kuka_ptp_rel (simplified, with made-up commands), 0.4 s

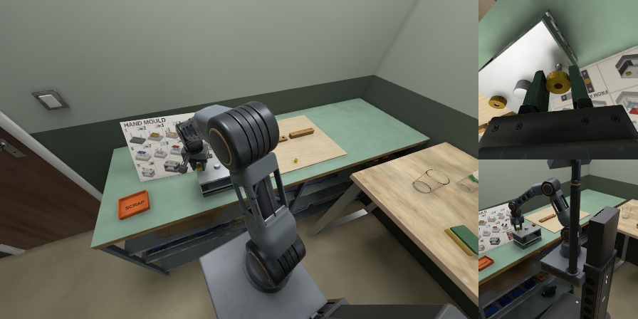R joints -9 20 106 0 55 -139, 487 72 159, -1 0 -100, 52 86 -1, 31. Torso joints 529. Base. Head -28 48. Camera 10 129 696, 59 -31 -74, -47 -88 0

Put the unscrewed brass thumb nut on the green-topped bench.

PTP_REL {A1 5.01, A2 0.27, A3 -3.37, A4 0.14, A5 2.87, A6 17.60}
GRIP(19.9)
